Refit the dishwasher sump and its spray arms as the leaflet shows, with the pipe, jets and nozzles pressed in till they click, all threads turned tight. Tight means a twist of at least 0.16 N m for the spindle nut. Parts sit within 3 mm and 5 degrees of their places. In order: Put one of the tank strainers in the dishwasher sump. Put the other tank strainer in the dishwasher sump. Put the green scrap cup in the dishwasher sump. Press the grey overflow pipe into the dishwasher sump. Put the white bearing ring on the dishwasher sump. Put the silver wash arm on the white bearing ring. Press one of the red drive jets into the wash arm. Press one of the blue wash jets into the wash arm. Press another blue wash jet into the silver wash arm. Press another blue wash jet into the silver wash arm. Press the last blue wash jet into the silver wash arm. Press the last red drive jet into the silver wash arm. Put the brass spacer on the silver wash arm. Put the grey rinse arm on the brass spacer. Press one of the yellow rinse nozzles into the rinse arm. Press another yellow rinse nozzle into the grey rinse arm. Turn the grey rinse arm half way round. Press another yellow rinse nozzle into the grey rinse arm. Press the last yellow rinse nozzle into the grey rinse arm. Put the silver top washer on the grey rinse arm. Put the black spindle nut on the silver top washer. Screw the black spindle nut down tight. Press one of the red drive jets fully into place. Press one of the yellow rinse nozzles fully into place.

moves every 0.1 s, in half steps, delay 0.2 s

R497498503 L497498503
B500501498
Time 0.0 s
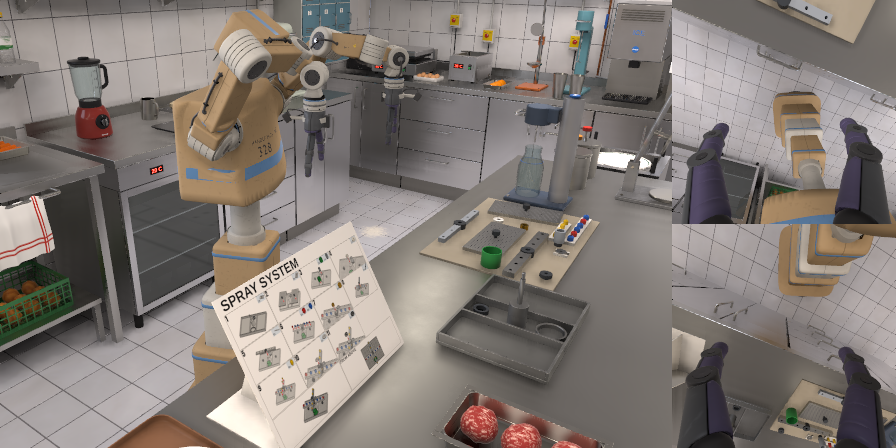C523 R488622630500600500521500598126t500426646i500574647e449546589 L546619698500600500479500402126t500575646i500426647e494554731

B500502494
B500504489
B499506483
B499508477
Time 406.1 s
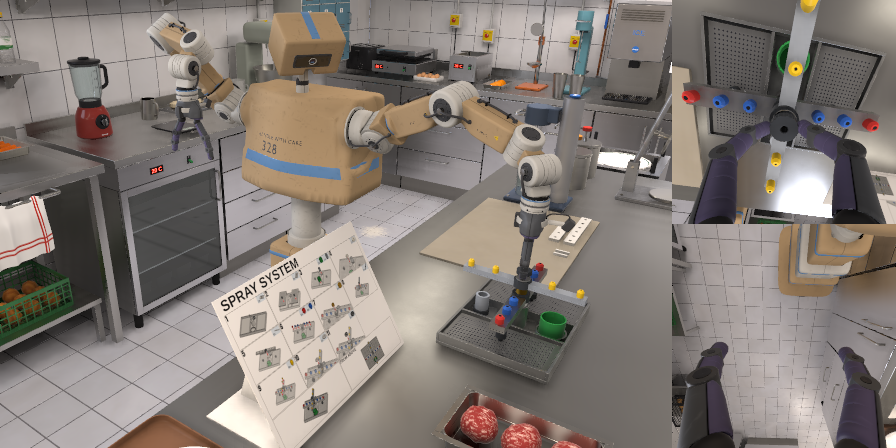C523 R398621657500600500583500444126t500426646i500574647e375546709 L609654541501600501453501412027t500523646i500479646e570572591

L499498502497606501500
L499498502497606501500
L498498504500606500500
L498498504500608500500
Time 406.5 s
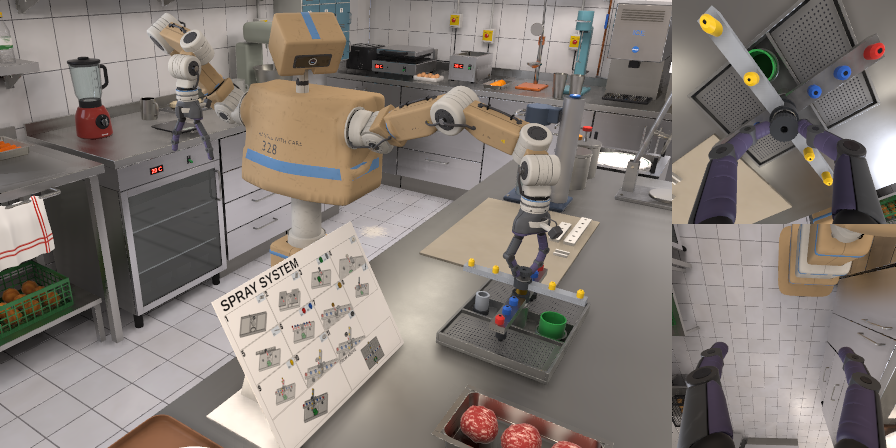C523 R398622657500600500583500444126t500426646i500574647e375546709 L609654541500600500404500471027t500522646i500478646e571575589

L498498504499608502500
L498498504499606502500
L498498504500608500500
L497498503500608500500
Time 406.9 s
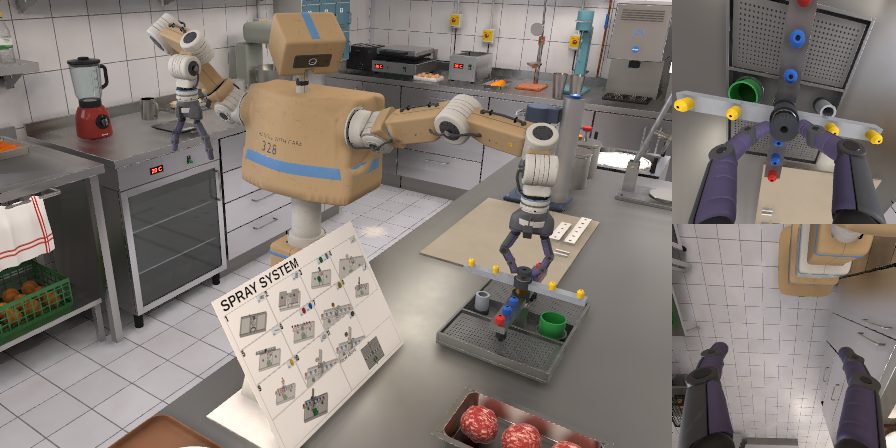C523 R398621657500600500583500444126t500426646i500574647e375546709 L609655541500600500411500546027t500522646i500479646e575581589

L497498503499610502500
L498498504499600502500
L498498504499564502500
L498498504500522500500
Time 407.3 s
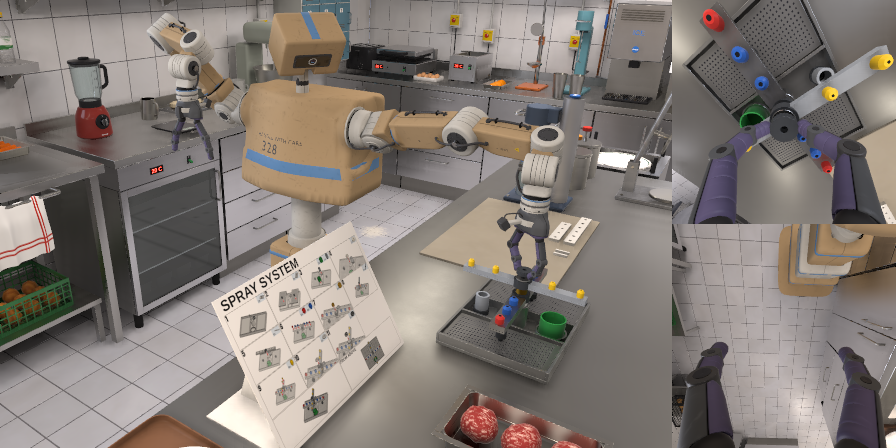C523 R398621657500600500583500444126t500426646i500574647e375546709 L609655541500600500471500596027t500522646i500479646e580588591

hold
hold
Lt500487496i500518494
Lt500496499i500507499
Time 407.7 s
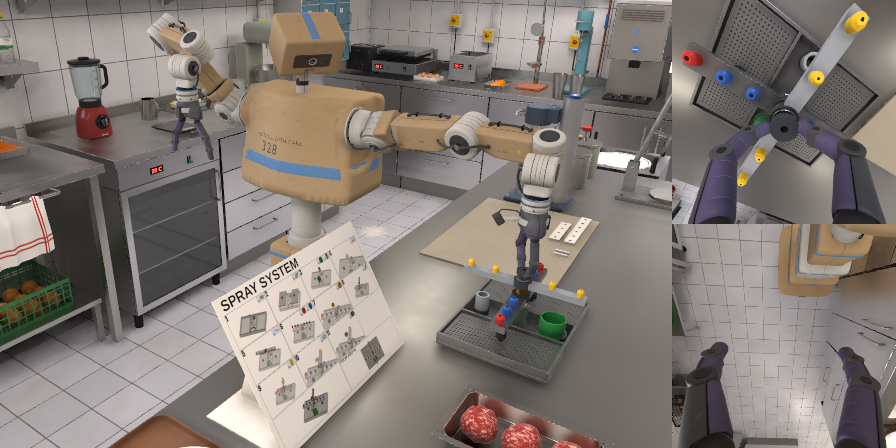C523 R398622657500600500583500444126t500426646i500574647e375546709 L609655541500600500499500600027t500523646i500479646e581590592

Lt500501500i500499500
Lt500503500i500497500
Lt500505500i500495500
Lt500506500i500493500
Lt500504500i500495500
Lt500501500
L498496506500492500500
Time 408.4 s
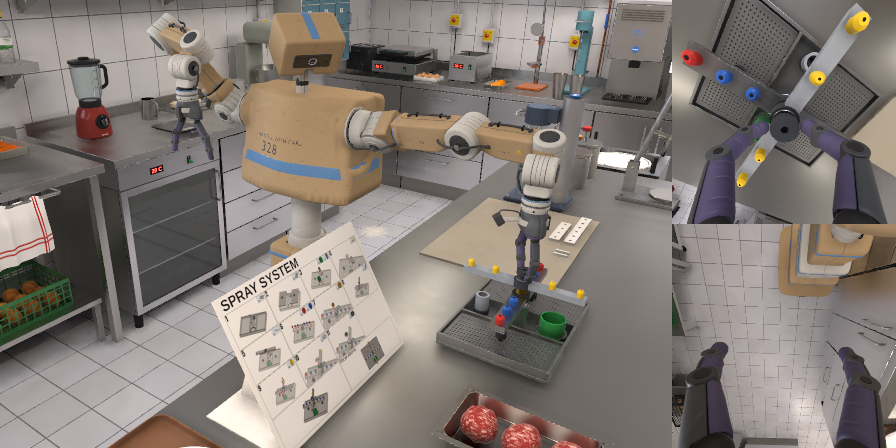C523 R398622657500600500583500444126t500426646i500574647e375546709 L609655541500600500499500600038t500528646i500473647e581590592

L498496506500456500500
L498496504498416499500
L498496504498396499500e482474492
L498496506500390500500
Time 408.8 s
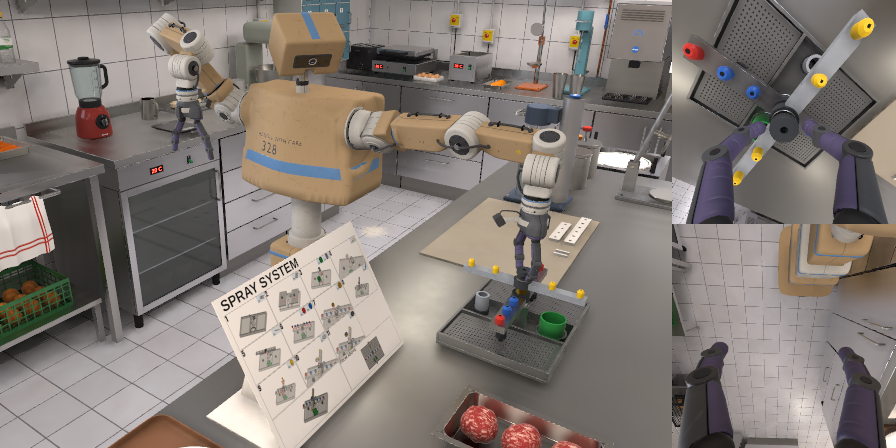C523 R398621657500600500583500444126t500426646i500574647e375546709 L609655541500600500486500599042t500530646i500471647e581590591

L498494506500390500500
L498494504500392500500
L498496504500392500500
L498496504500392500500
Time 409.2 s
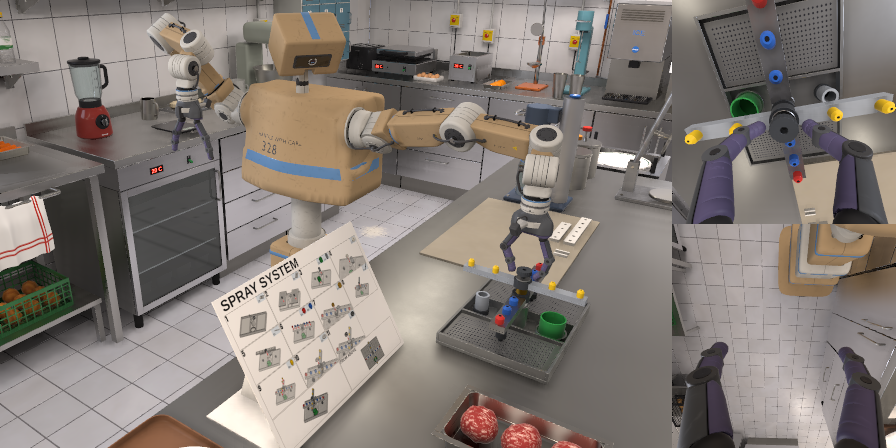C523 R398622657500600500583500444126t500426646i500574647e375546709 L609655541500600500420500561042t500529646i500471647e577584590

L498496504499390497500
L498496504499392497500
L498496504501392498500
L498496504500392500500
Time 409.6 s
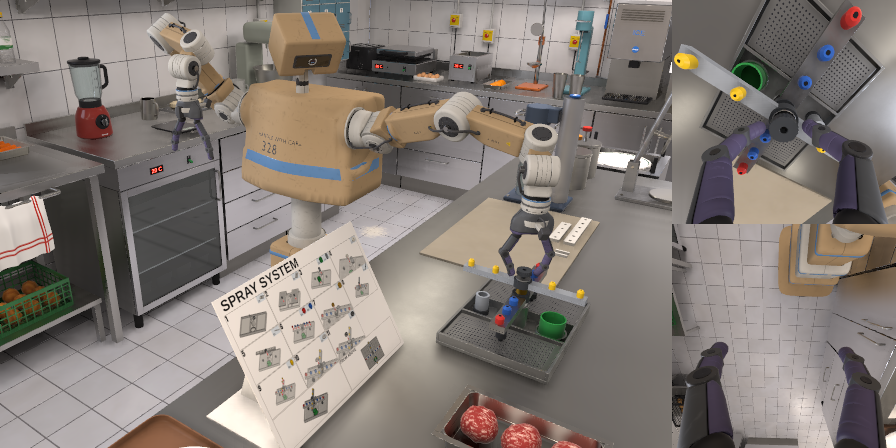C523 R398621657500600500583500444126t500426646i500574647e375546709 L609655541500600500401500486042t500529646i500471647e573577589

L498496504500392500500
L500496504501392498500
L499496502501392498500
L499496502501394498500
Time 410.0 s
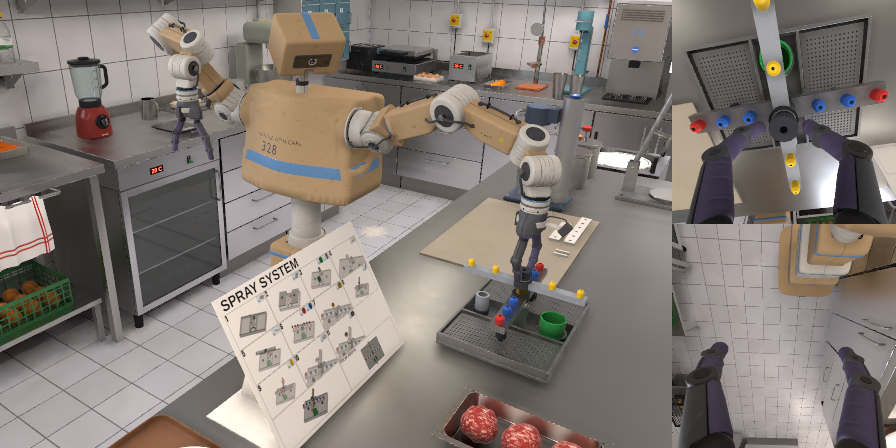C523 R398621657500600500583500444126t500426646i500574647e375546709 L609655541500600500441500419042t500529646i500471647e571573590

L498496504500394500500
L498496504500390500500
L498496504501390498500
L498496504501394498500
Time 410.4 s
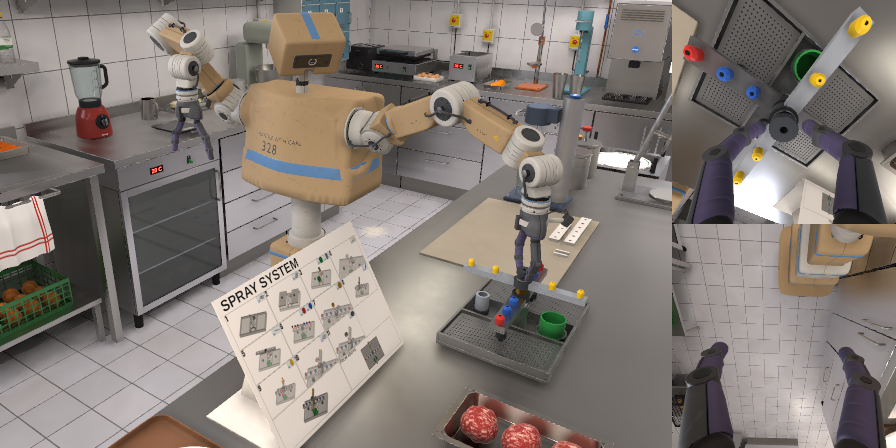C523 R398622657500600500583500444126t500426646i500574647e375546709 L609655541500600500515501401042t500529646i500471647e571571592

L498496504501392498500
L500496504500392500500
L500496504500392500500
L500496504500392500500
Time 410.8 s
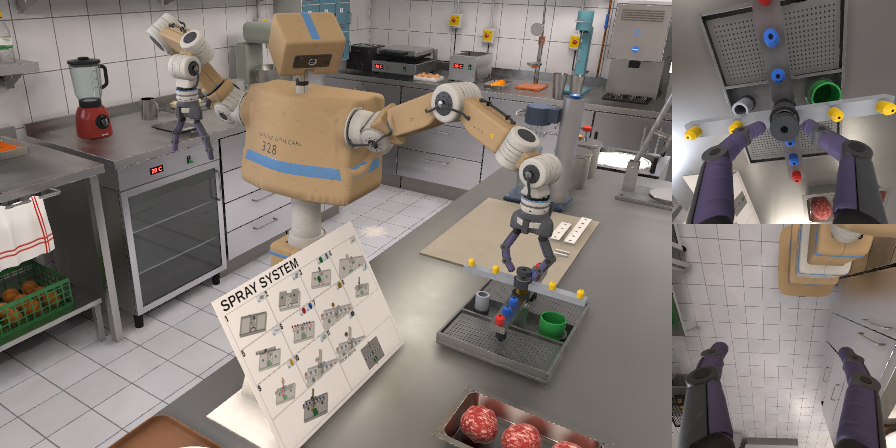C523 R398621657500600500583500444126t500426646i500574647e375546709 L608655541500600500581501442042t500529646i500471647e572571593

L499496502501392498500
L498496504501394498500
L498498504500390500500
L500496504500390500500
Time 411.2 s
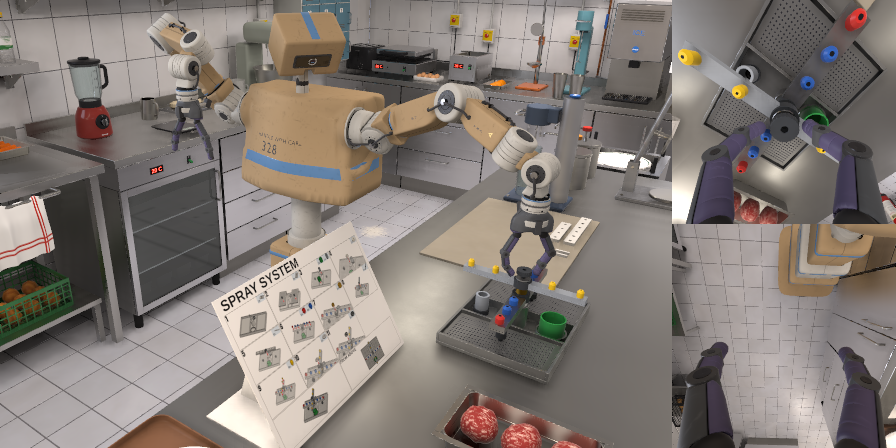C523 R398621657500600500583500444126t500426646i500574647e375546709 L609655541500600500599500516042t500529646i500471647e574572593

L500496504502392501500
L498496504500392500500
L498498504500392500500
L498498504500392500500e498516490
